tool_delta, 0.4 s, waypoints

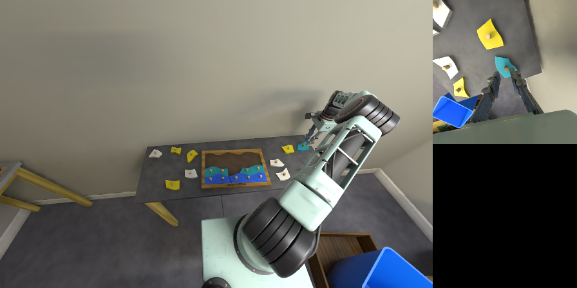R 546 666 559, -1 100 -1, 2 1 100, 28. Base. Camera 741, 0 78 62, 100 0 0

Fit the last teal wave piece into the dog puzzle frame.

R500504523499499500500 B500500500
